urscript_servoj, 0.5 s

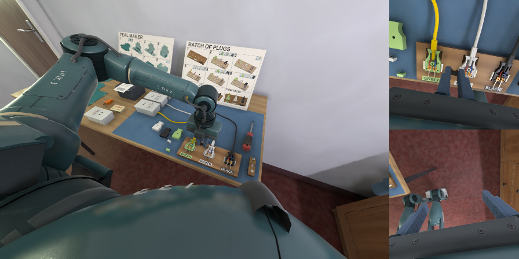R joints -6 111 11 126 110 -82 38, 329 -350 201, 0 0 -100, 0 -100 0, 110. L joints 97 36 -111 115 -91 73 -104, 389 119 60, 0 0 -100, -4 -100 0, 14. Torso joints 356. Base. Head 23 49. Camera 101 31 482, 61 26 -75, 39 -92 0
servoj([-0.1006, 1.9376, 0.2003, 2.1961, 1.9206, -1.4322, 0.6554]) # right
rq_move(0) # right
servoj([1.6978, 0.6207, -1.9296, 2.0043, -1.5969, 1.2730, -1.8160]) # left
rq_move(222) # left
set_torso([0.356])
set_base([0.000, 0.000, 0.0000])
set_head([0.3990, 0.8488])

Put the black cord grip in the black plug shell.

servoj([-0.0994, 1.9386, 0.2021, 2.1954, 1.9236, -1.4335, 0.6551]) # right
servoj([1.6451, 0.2667, -1.8580, 1.7443, -1.5454, 1.2945, -1.6757]) # left
rq_move(255) # left
set_head([0.3973, 0.8487])
